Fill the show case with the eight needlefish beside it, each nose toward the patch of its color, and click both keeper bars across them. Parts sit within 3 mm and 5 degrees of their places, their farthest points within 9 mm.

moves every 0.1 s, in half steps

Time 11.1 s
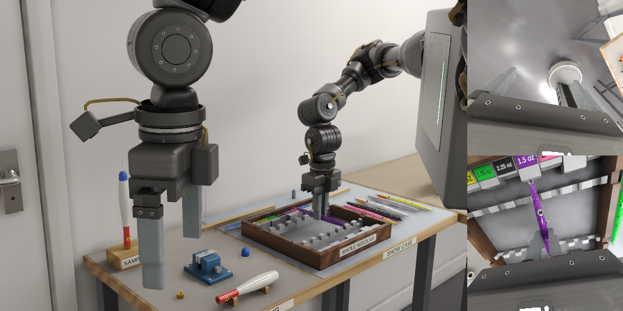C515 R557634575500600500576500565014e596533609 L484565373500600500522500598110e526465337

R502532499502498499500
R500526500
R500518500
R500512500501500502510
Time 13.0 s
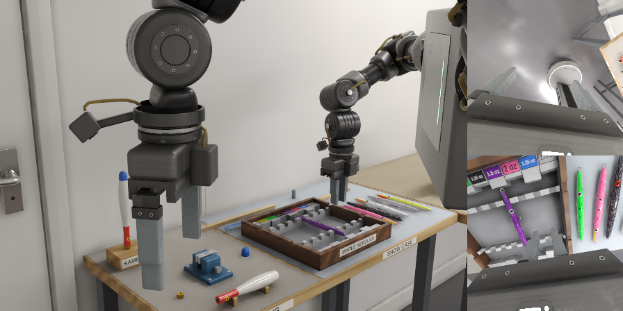C515 R574627587500600501575499566024e621526610 L484565373500600500522500598110e526465337

R624500592
R622500589e629470464
R620500590e615476458
R620500590500498500500e600480457
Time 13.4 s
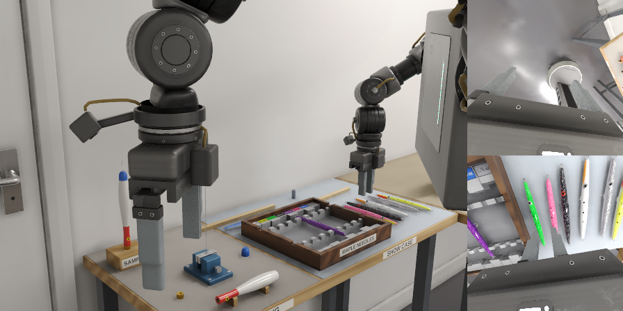C515 R598627605500600500575499566024e646520604 L484565373500600500522500598110e526465337

R621500591
R620500590
R620502590
R607512579e531494482
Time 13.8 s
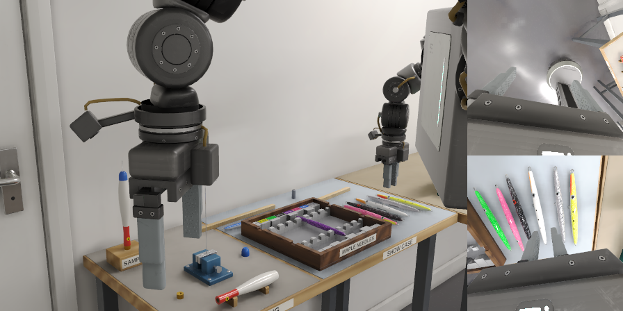C515 R621627623500600500574500567024e658516598 L484565373500600500522500598110e525464337

R588524567
R555538542
R529542525
R507534508
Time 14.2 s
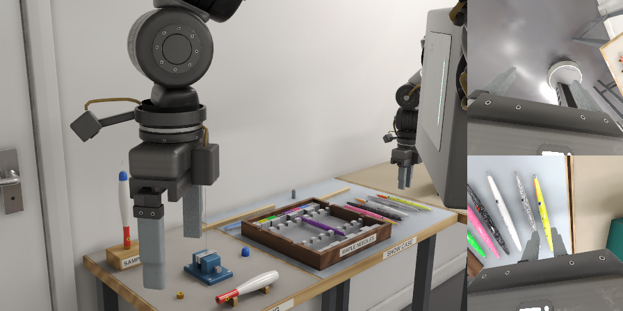C515 R633632632500600500574500567024e658518598 L484565373500600500522500598110e526465337

R501520502
hold
hold
hold
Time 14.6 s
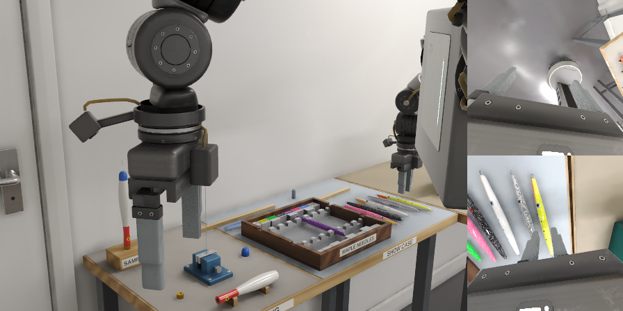C515 R633636632500600500574499567024e657519599 L484565373500600500522500598110e526464337

hold
hold
R500510500
R498522501
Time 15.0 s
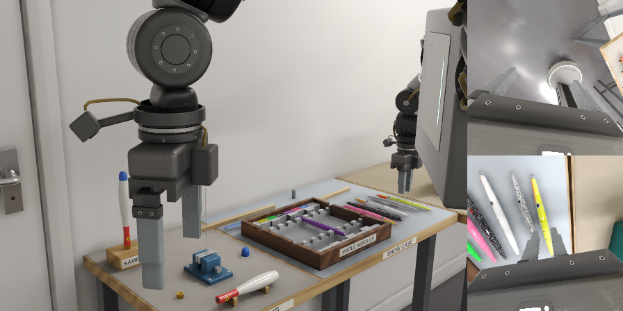C515 R634636633501600500574499567024e657519599 L484565373500600500522500598110e525464337

R498534501499500503500
R498540501
R500536500e483522510
R498528501e487518505
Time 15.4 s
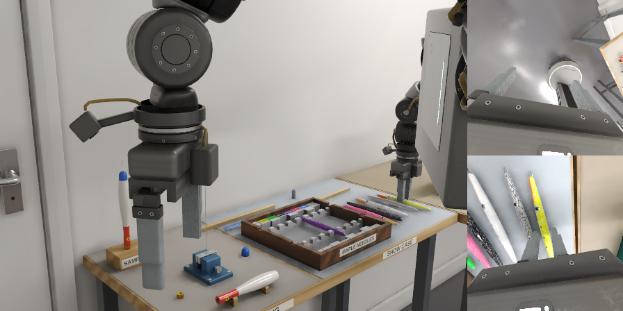C515 R633643633499600500574501567024e652523601 L484565373500600500522500598110e526464337

R500518500
R500510500500500500476
R499504498
hold
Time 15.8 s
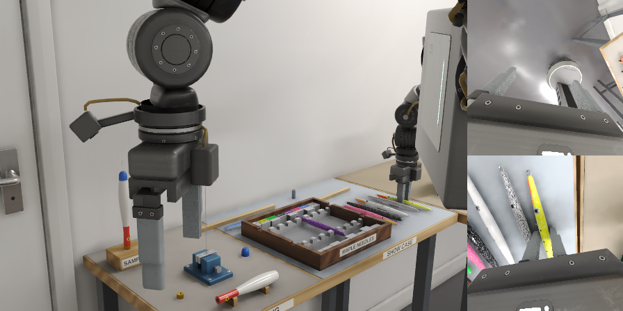C515 R633646633499600500574501567016e651525602 L484565373500600500522500598110e526465337

hold
hold
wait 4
R500488500
R500472500
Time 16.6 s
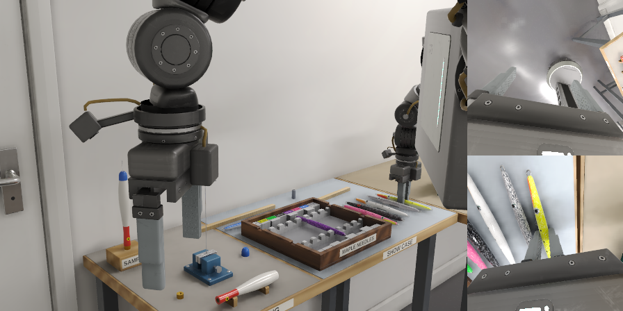C515 R633645633499600500574501567015e651524601 L484565373500600500522500598110e526465337

R498442497
R490418492
R472414477
R448432459e523478484
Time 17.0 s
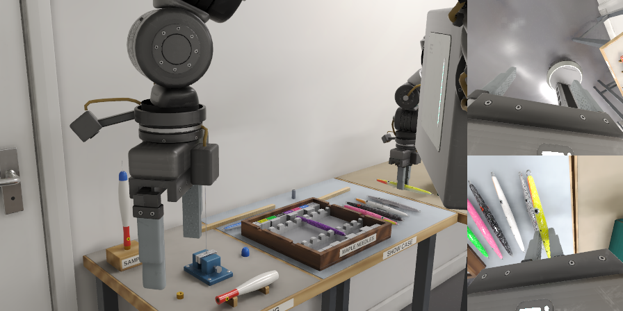C515 R631632631499600500574500567015e658517598 L484565373500600500522500598110e526465337

R417460437e507492496
R394482423e481508511
R385496414e457514525
R382500409500502500500e440520533
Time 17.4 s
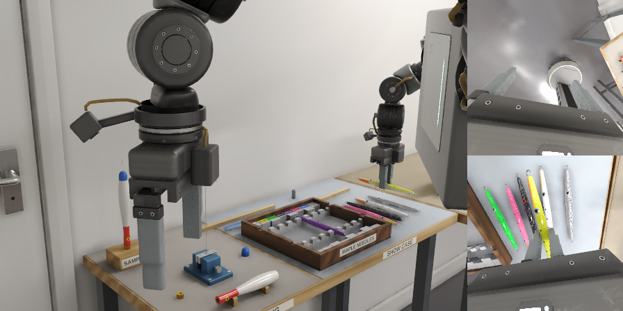C515 R610627615500600500574500567015e656517599 L484565373500600500522500598110e526465337

R385500410e429522537
R385500410e414524539
R386500412e399524541
R385500410
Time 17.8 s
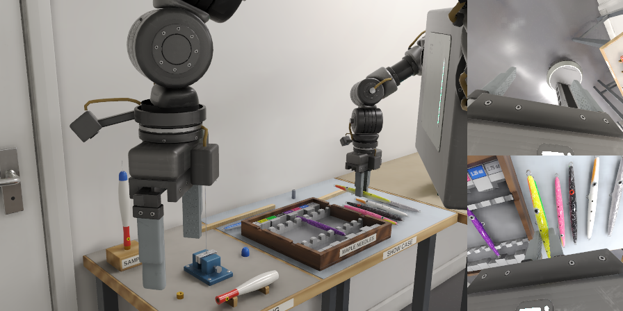C515 R589627598499600501575500566015e641522606 L484565373500600500522500598110e526465337

R385500410
R382500409
R385500410
R384500408e337524503
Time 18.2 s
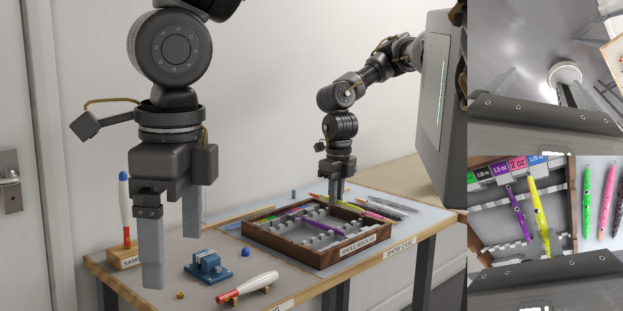C515 R569627582500600500575500566015e614528611 L484565373500600500522500598110e526465337

R386498412e336518489
R386500412e334516474
R393506417
R404514427
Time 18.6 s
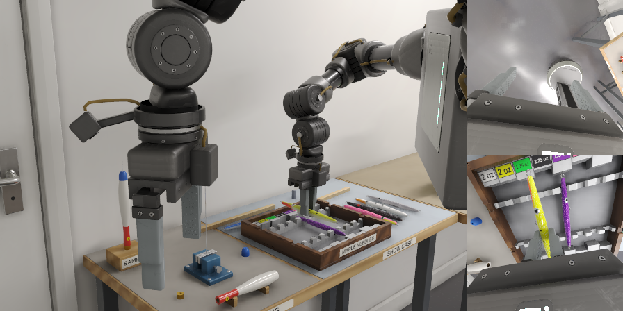C515 R548628565500600500575500566015e583531607 L483565373500600500522500598110e526465337

R432526447498502501500
R463532468
R486528488
R496518498
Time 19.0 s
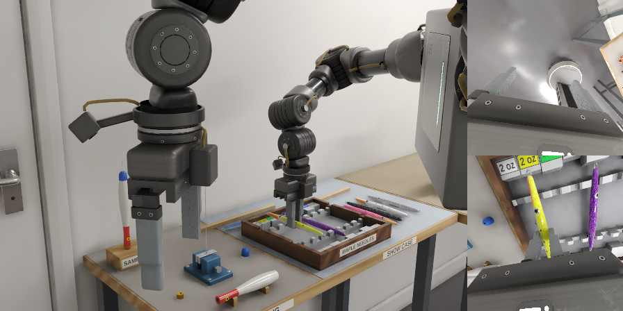C515 R538633558500600500576501565015e570536601 L483565373500600500522500598110e526465337

R501510502
hold
R500502500
hold
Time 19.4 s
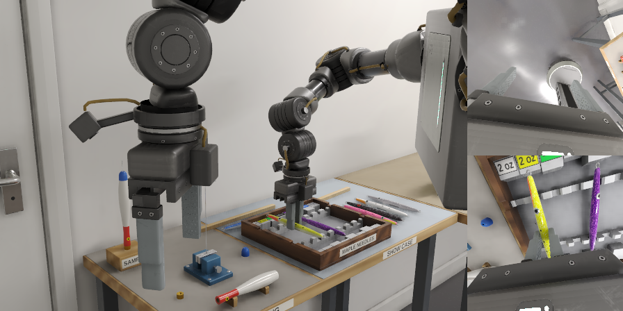C515 R538634558499600500576501566015e571537601 L483565373500600500522500598110e526465337

hold
hold
R502512499502500499500
R502524499501500497500
R501530497
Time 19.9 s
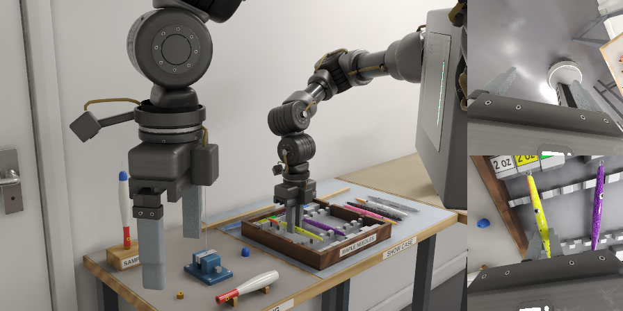C515 R538637558500600500576500566015e570538600 L484565373500600500522500598110e526465337

R500526500
R500520500
R500514500500500500510
R500506500500500500508
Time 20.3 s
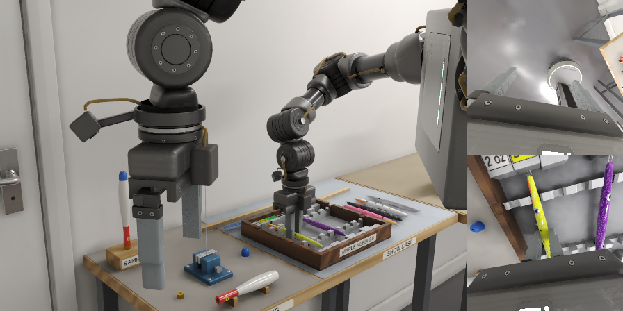C515 R538641558501600500576499565015e569541600 L484565373500600500522500598110e526465337

hold
R500500500
hold
hold
R500498500
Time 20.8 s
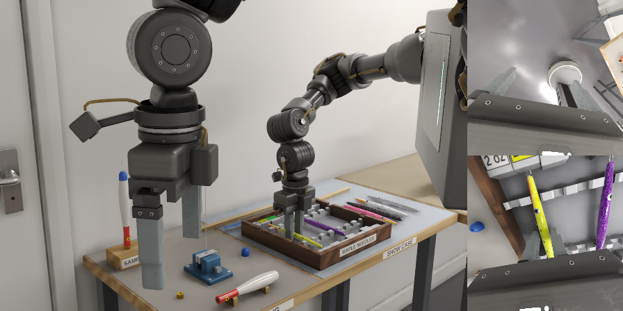C515 R538641558501600500576499566023e569541600 L484565373500600500522500598110e526465337

R500490500
R500478500
R504456502
R509438507
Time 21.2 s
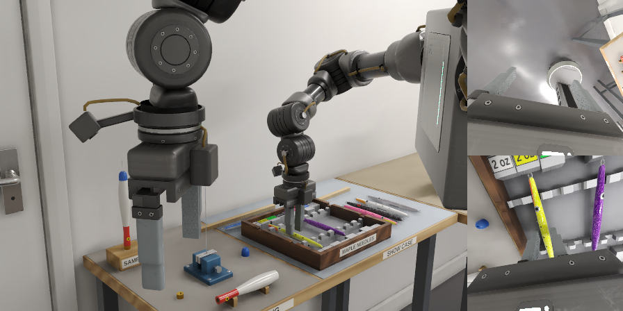C515 R538636558500600500576500566023e570539600 L483565373500600500522500598110e526465337

R528436523e537454524
R553450543
R581472566
R599488581500498500500
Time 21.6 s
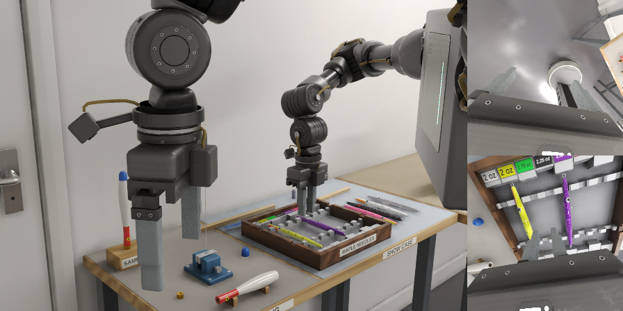C515 R549627567501600500575500566023e582531606 L483565373500600500522500598110e526465337

R608498590
R609500587
R609500587
R610500589
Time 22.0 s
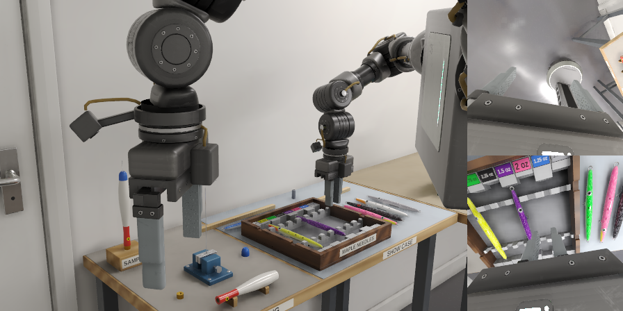C515 R570627584500600500575500566023e611528611 L484565373500600500522500598110e526465337

R608500590
R608500590
R608500590e621474469
R607500588e606478468
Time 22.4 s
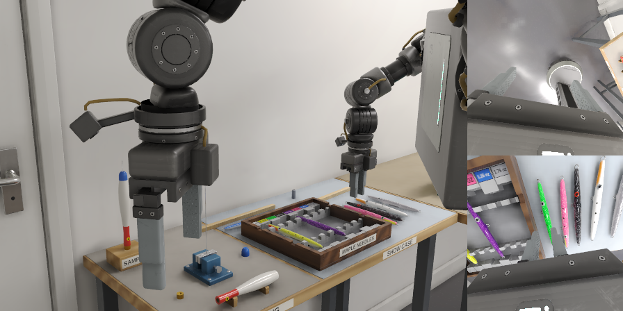C515 R591627602500600500575500566023e637522607 L484565373500600500522500598110e526465337

R607500588e594484466
R607500588
R606500591
R604502587
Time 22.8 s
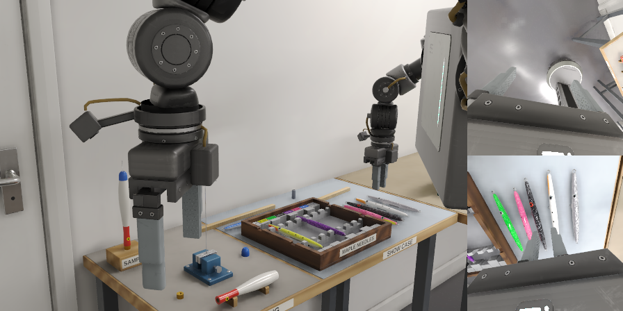C515 R608627617500600500575500566023e653519601 L484565373500600500522500598110e526465337

R593514575e526498485
R575530560
R547540540
R524538521
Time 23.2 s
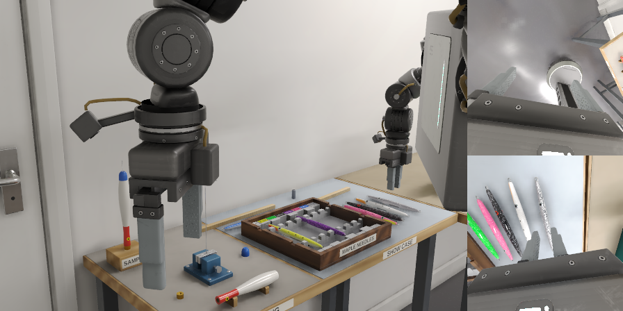C515 R624633630500600500575500566023e656519599 L484565373500600500522500598110e526465337

R506528506
R500516500
hold
hold
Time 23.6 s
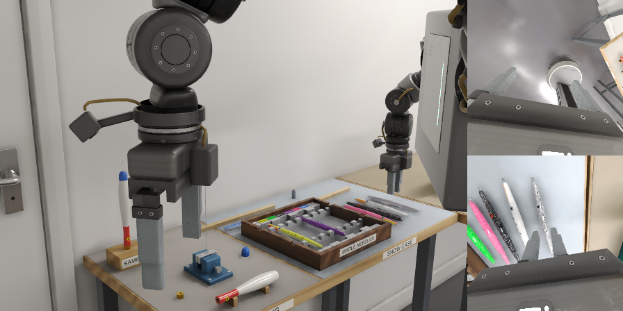C515 R624636630500600500575500566023e653520601 L483565373500600500522500598110e526465337

hold
hold
R500510500
R500522500
R498534501
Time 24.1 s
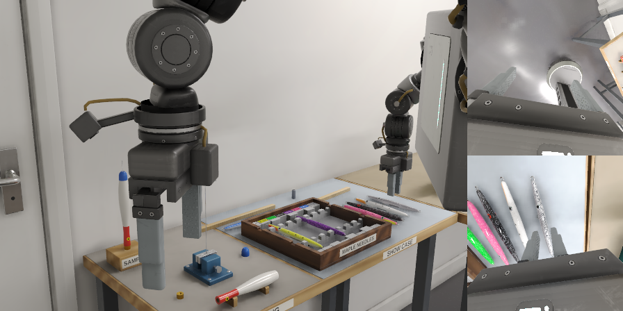C515 R624637630501600500575500566023e652521601 L484565373500600500522500598110e526465337

R498538501
R500536500
R500528500e470504513
R500518500e474498511
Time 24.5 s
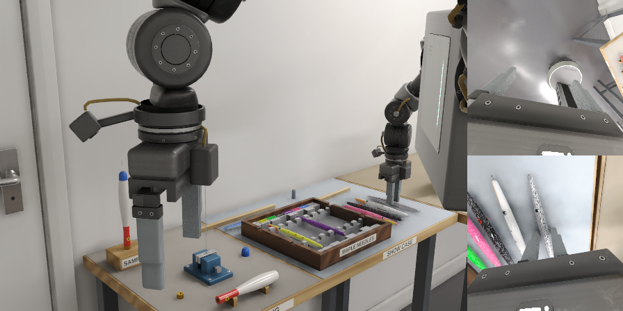C515 R624644630500600500575500566023e647523604 L484565373500600500522500598110e526465337

R500510500500498500477e478496510
R502506499
hold
hold
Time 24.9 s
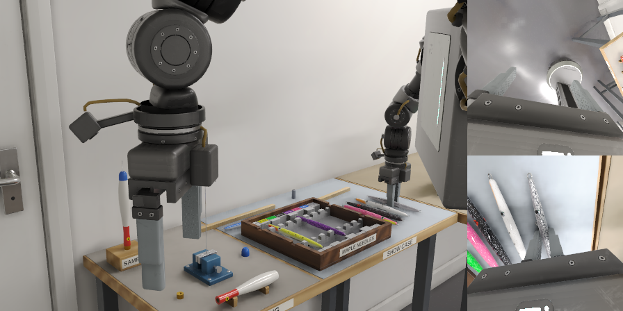C515 R624646630500600500574500567015e644522605 L484565373500600500522500598110e526465337

R500500500
hold
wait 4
R500498500
R500486500
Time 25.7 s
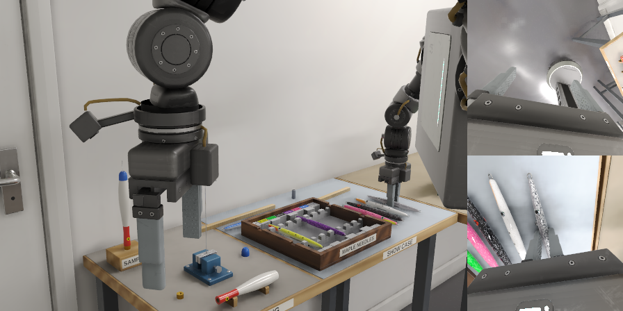C515 R624646630500600500574500567015e644522605 L484565373500600500522500598110e526465337

R500470500e518478492
R498436497
R493412492
R478414483
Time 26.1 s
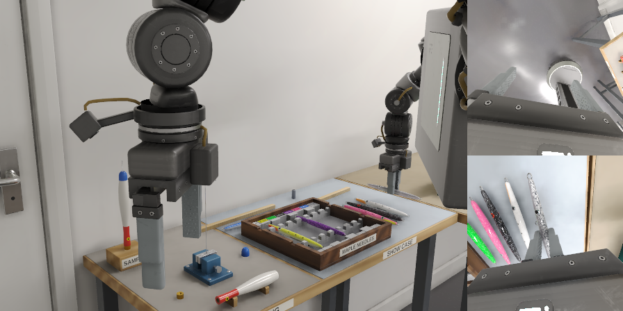C515 R623633630500600500574500567015e651517602 L484565373500600500522500598110e525464337

R459436466500502500500
R430468444
R405488426
R389500414
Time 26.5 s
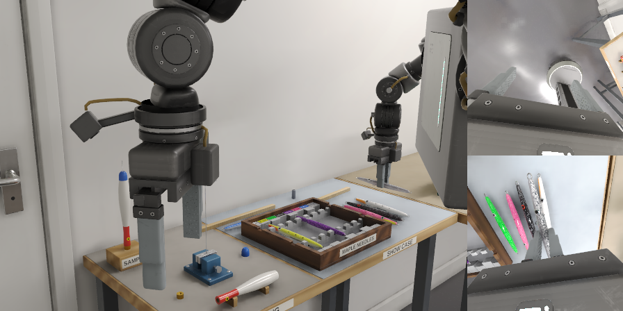C515 R609627618500600501575499566015e652514601 L484565373500600500522500598110e525464337

R383500406
R384500405
R383500404
R394504414
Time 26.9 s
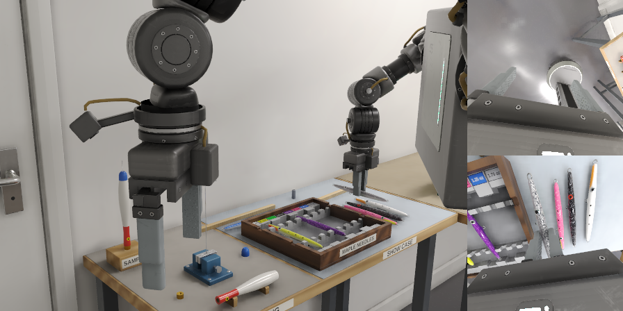C515 R587627600500600500575500566015e638520607 L484565373500600500522500598110e525464337

R404508424498502501500
R435522448
R463534468
R486532485
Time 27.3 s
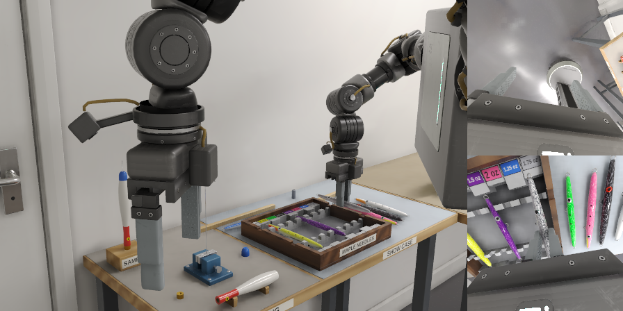C515 R576632590500600500576500565015e622526610 L483565373500600500522500598110e525464337

R495520496
R500510500
R501506502
hold
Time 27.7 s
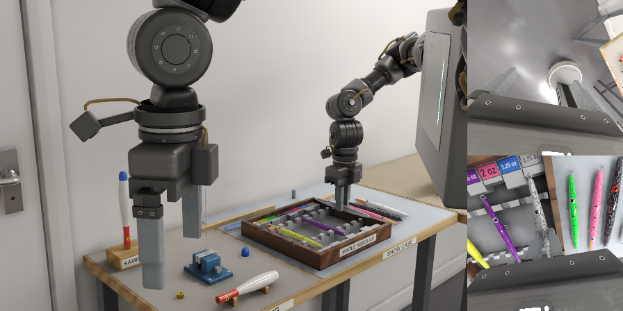C515 R576634590500600500576500565015e620528610 L484565373500600500522500598110e525464337

R500500500
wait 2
R502508499
R502514499
R503520501502500499500
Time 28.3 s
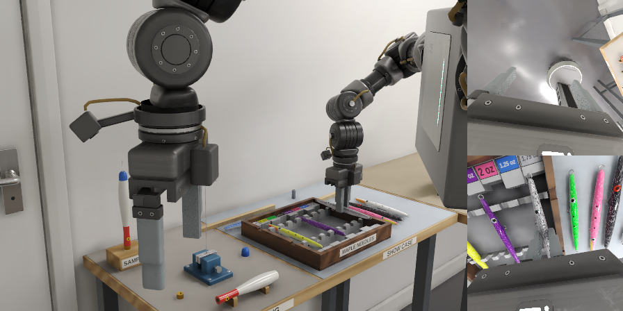C515 R576635590500600500576500565015e620528610 L484565373500600500522500598110e525464337

R504520502
R504516502
R501512502500500500510
R500506500500500500505
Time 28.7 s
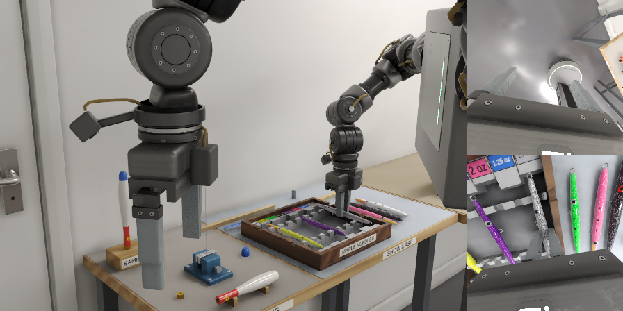C515 R576639591500600500576499565015e618529610 L484565373500600500522500598110e525464337

hold
hold
hold
R499500498
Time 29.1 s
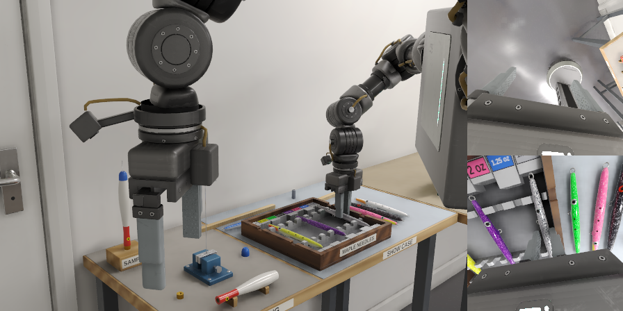C515 R576639591501600500576499565020e618530610 L484565373500600500522500598110e525464337

hold
R499494498
R499488498
R497478499
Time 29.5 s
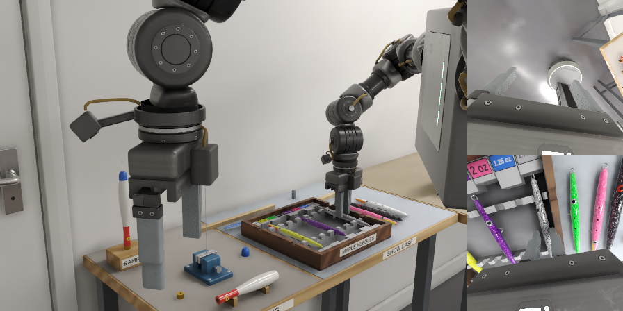C515 R576638590501600500576499565020e619529610 L484565373500600500522500598110e525464337

R500468500500500500504
R509450507
R522442517
R546456538
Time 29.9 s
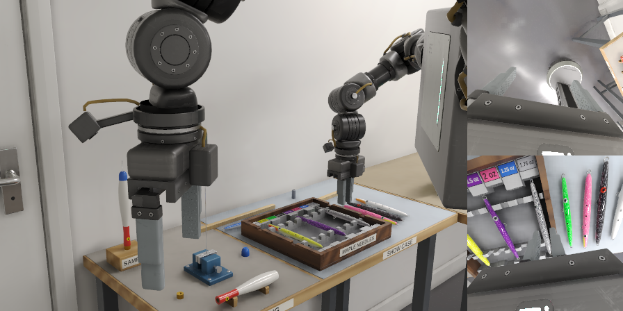C515 R578628593500600501576499565020e624526610 L483565373500600500522500598110e525464337

R569478559500502500500e585470483 Le502500499
R593496580
R605500592498504501500
R611500595
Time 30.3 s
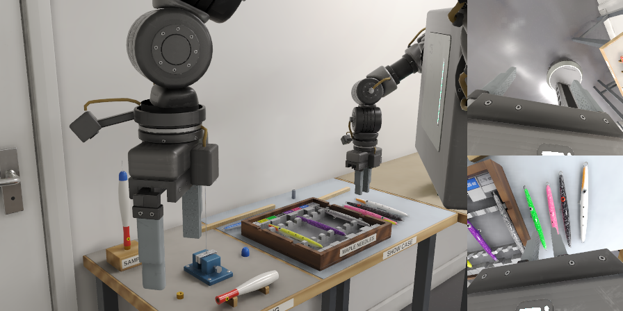C515 R596627608500600500577500564024e641520606 L484565373500600500522500598110e526465337

R606502591500504500500
R584510572
R564522553e518500492
R535536533
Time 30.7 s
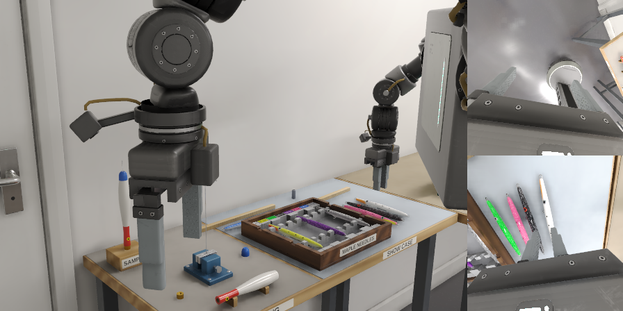C515 R611630621500600500578500563024e649516602 L484565373500600500522500598110e526465337

R516542516
R506536506
R503520501
R500508500
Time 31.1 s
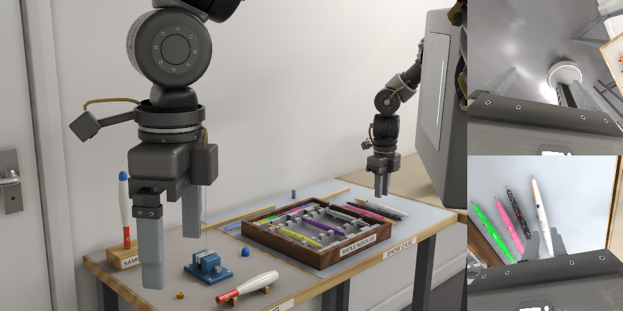C515 R613636623500600500578500563024e647518604 L483565373500600500522500598110e526464337

hold
R499500498
hold
hold
R498514501501500502500
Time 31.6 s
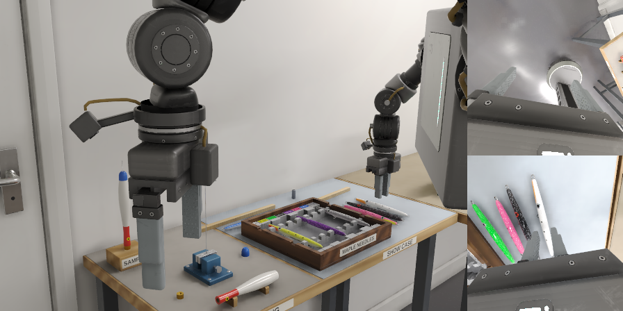C515 R613636622500600500578500563024e647518604 L484565373500600500522500598110e526464337

R497532499
R499544498
R500542500
R501532502
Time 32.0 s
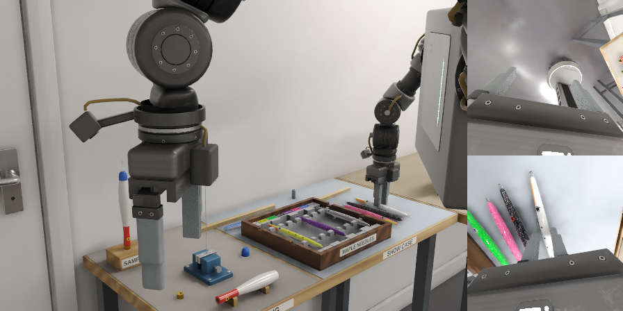C515 R612644622500600500578500563024e642521606 L484565373500600500522500598110e526464337

R500520500500502500476
R502510499
hold
hold
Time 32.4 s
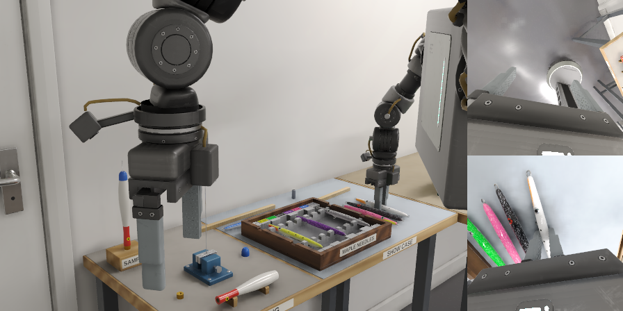C515 R612645622500600500578500562015e639522606 L484565373500600500522500598110e526464337

hold
hold
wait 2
R500500500
R500490500
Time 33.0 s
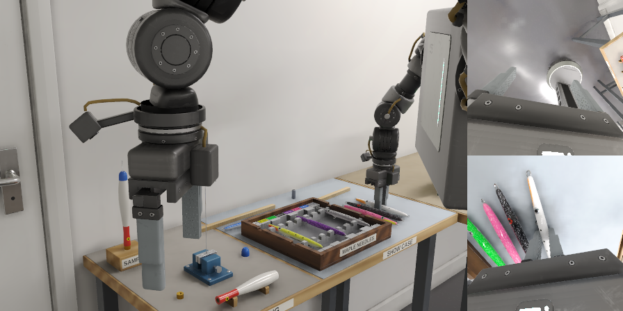C515 R612645622500600500578500562015e639522606 L484565373500600500522500598110e526465337

R500474500
R496442498
R493418492e556472477
R475414477500498500500e550480478
